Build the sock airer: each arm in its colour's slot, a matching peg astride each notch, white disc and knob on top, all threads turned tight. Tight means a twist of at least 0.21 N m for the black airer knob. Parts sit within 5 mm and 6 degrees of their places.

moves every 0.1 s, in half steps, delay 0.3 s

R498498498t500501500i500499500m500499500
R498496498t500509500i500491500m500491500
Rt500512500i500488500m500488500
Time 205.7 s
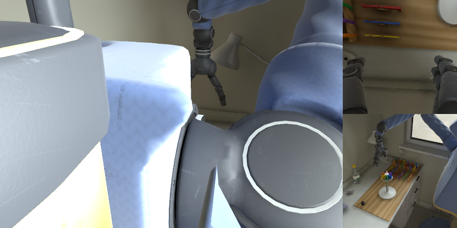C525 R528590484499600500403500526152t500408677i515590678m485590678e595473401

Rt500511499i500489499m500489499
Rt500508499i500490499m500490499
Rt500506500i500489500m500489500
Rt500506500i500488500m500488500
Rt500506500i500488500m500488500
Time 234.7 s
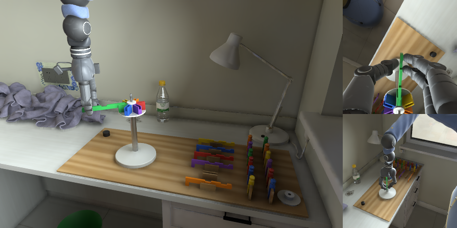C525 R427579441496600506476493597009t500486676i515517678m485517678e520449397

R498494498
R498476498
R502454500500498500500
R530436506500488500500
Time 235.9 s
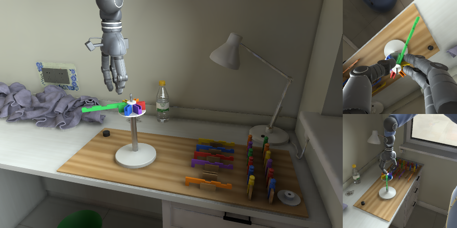C525 R455561446496600505440494580017t500480676i515519678m485519678e532438376

R613512520503430495500e518506463
R608524517501430496500e514506472
R604530517501430494500e511510483
R602540518503428493500e508514490
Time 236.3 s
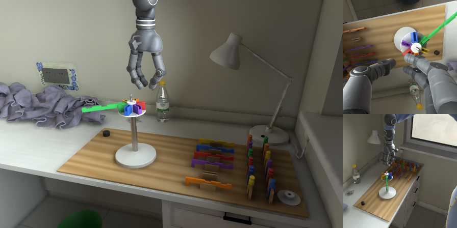C525 R480561451496600503410495543017t500480676i515519678m485519678e539438364

R600548518503428495500e505516497
R598558515501428496500
R596564515501426494500
R591570514501428494500
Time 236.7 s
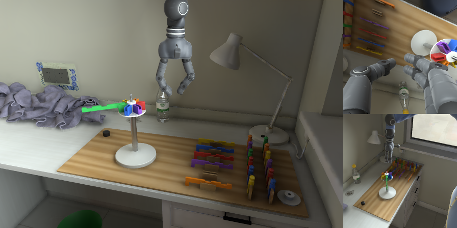C525 R503569455497600503400497492017t500480676i515519678m485519678e542439359

R586572516501432496500e501548520
R581576514502436498500e501554520
R581578513502440498500e494552530
R577578513501444496500e493560532
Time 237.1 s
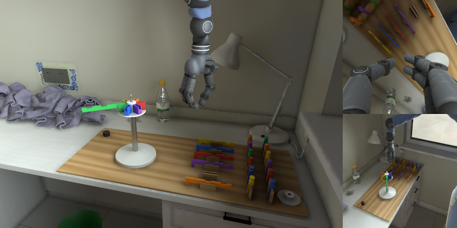C525 R524583459498600501418499443017t500480676i515519678m485519678e541443362

R572578512501450496500e491560533
R570580511502454498500e489564533
R564582512502460498500e491582531
R549578509502470498500
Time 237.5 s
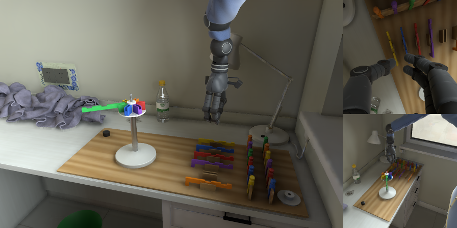C525 R542600462498600500449499414017t500480676i515519678m485519678e541454367

R530564504502482498500e495586513
R513542503503492497500e500572500
R502520498e500540498
Re497518507
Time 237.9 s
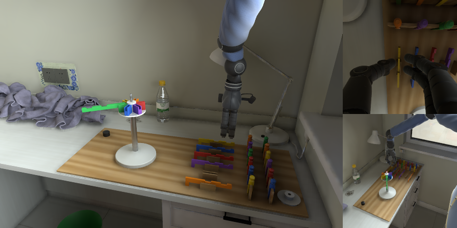C525 R555618464498600499473499404017t500480676i515519678m485519678e539467373

hold
hold
R496512499500500500500e494528508
R494528499e492546510
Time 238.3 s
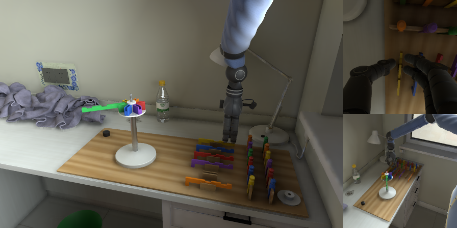C525 R556622465499600501474500403017t500480676i515519678m485519678e539475372

R496534499e490546510
R496528499
R498514498
hold
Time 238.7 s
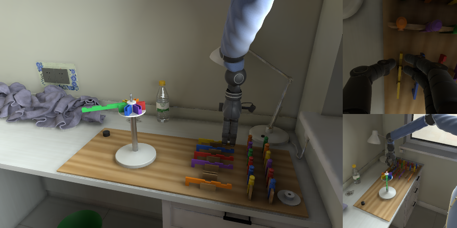C525 R555626465499600500474500403017t500480676i515519678m485519678e539479372

hold
Rt500503500i500495500m500496500
Rt500504500
Rt500504500i500494499m500496500
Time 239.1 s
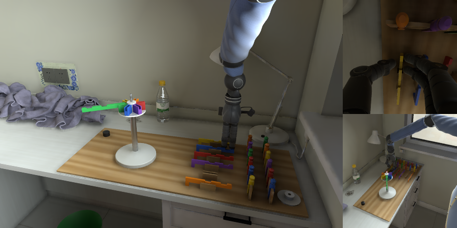C525 R555629465499600501474500403017t500480676i515519678m485519678e538483373

Rt500504500i500494499m500496500
Rt500504500i500495500m500495500
Rt500504500i500501500m500501500
Rt500504501i500501500m500501500
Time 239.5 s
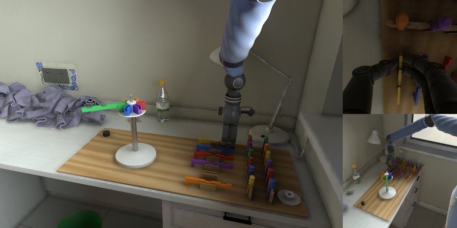C525 R555629465499600501474500403008t500484676i515514678m485515678e538483373

Rt500504498i500494498m500495498
Rt500514493i500484494m500484494
Rt500523486i500476489m500477489
Rt500526485i500475488m500476489
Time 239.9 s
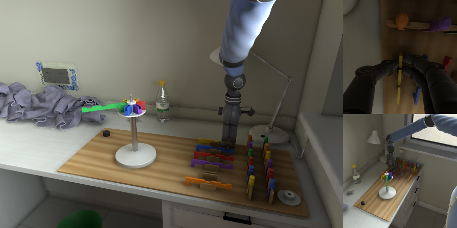C525 R555629465499600501474500403004t500488677i515514678m485515678e538483373

hold
Rt500523487i500477489m500479490
Rt500524487m500478490
Rt500525485i500476488m500477489
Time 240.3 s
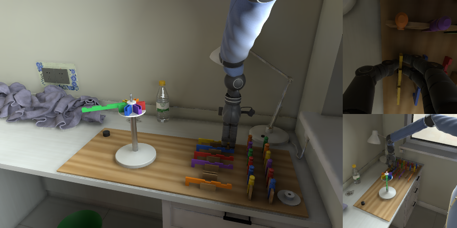C525 R555629465499600500474500403000t500489675i515511678m485512677e538483373

R496492499
R496472499
R494448499500498500500
R480420501500492500500
R459406501500482500500t500521489i500479490m500481491
R436402506500468500500t500518491i500481492m500483493
